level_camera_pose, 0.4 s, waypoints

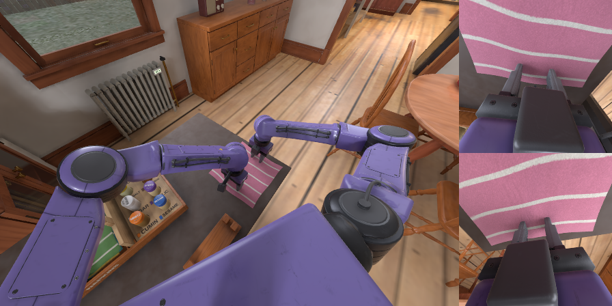R 135 622 411, 0 100 0, -76 0 65, 38. L 18 616 273, 0 100 0, 76 0 -65, 52. Base. Head -25 55. Camera 635, 0 82 57, 100 0 0
R534656353500600500424500565038 L504654318500600500576500435052 B500500500 E500500

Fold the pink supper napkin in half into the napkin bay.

R534656353500600500424500565032
